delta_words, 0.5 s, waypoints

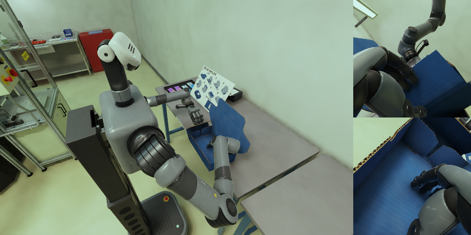R 195 840 633, 0 100 2, -34 -2 94, 96, tips 18 -8 122, 29 106 123, 6 107 124, -18 107 121. L 99 762 843, 25 73 -64, -28 69 67, 39, tips 17 -19 123, 26 -74 124, 6 -75 124, -15 -75 121. Base. Camera 1737, -3 64 77, 100 5 0

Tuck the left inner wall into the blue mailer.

R down 10 near 3 tipnear 1 close 1t499500500i500500501m500499501r500500500 L right 25 down 6 near 55 tipaway 4 tipleft 2 open 1t500501500i500499500m500500500r500499500 B500500499
